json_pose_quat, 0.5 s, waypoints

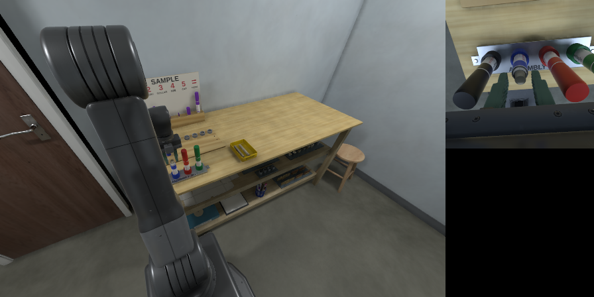R 487 -73 947, 1 0 -100, -2 -100 0, 33. Base. Camera -94 -39 1471, 68 -35 -65, -46 -89 0
{"arm": {"position": [0.487, -0.073, 0.947], "rotation": [0.001, -1.000, 0.009, -0.004], "gripper": 0.033}, "base": [0.000, 0.000, 0.000]}

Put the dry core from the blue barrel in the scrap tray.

{"arm": {"position": [0.488, -0.074, 0.942], "rotation": [0.000, -1.000, 0.009, -0.001], "gripper": 0.011}}
